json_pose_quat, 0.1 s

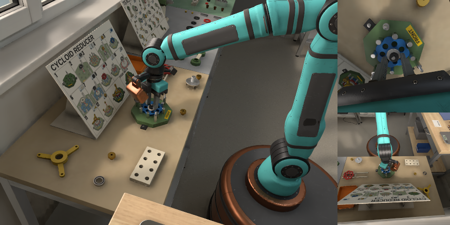R 655 25 785, 0 0 -100, -85 52 0, 32. Camera 461 851 1465, 11 -76 -64, -97 -23 10
{"arm": {"position": [0.655, 0.025, 0.785], "rotation": [0.000, 0.491, -0.871, 0.000], "gripper": 0.032}}

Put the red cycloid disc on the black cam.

{"arm": {"position": [0.656, -0.006, 0.820], "rotation": [0.001, 0.485, -0.875, 0.000]}}
